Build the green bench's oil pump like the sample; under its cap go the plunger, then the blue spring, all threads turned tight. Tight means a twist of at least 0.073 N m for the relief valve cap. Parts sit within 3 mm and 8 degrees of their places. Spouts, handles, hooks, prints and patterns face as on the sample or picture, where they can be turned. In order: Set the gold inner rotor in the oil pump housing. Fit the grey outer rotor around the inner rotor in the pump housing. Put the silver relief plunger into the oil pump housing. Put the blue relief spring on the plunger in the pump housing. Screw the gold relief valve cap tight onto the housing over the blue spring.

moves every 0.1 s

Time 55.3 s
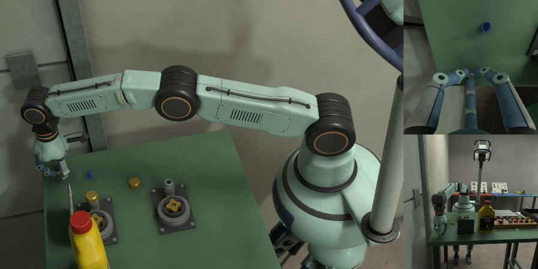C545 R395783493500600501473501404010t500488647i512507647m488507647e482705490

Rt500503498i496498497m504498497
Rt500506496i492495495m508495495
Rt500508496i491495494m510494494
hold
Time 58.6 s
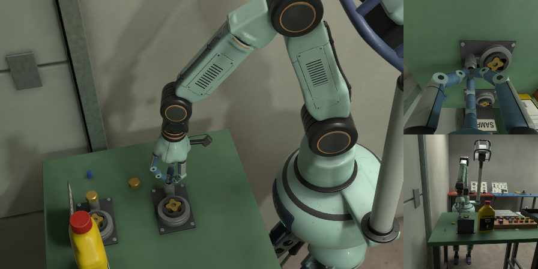C545 R473766478488599497474494404008t500489646i511506646m489506646e541640483

R500504501
R501503501
R502502500
R500503500501500498500
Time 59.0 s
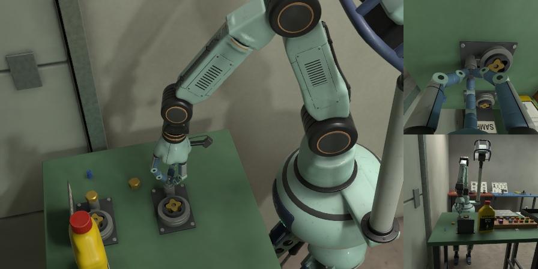C545 R473768478489599497475495403008t500489646i511506646m489506646e540640483

R498503499501500495500
R496504499502500492500
R497504499502500492500
R498503500501500495500
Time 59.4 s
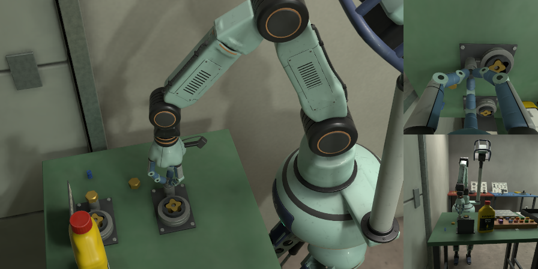C545 R472769478499600500474500403008t500489646i511506646m489506646e534642482

hold
R500500500
hold
Rt500506497i492496496m508496496
Rt500502499i497499499m503498499
R500499500t500499500i501501500m499501500
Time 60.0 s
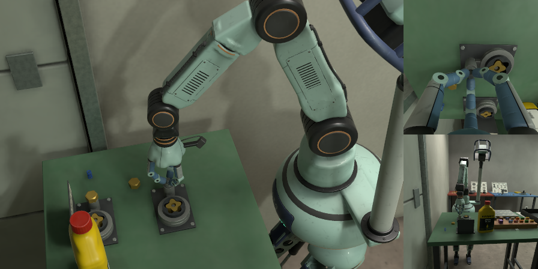C545 R472769478500600500474500403009t500488646i511506646m489507646e533643482

Rt500497500i503501500m497502500
Rt500495500i504502500m496502500
Rt500493500i505503500m495503500
Rt500495500m497502500
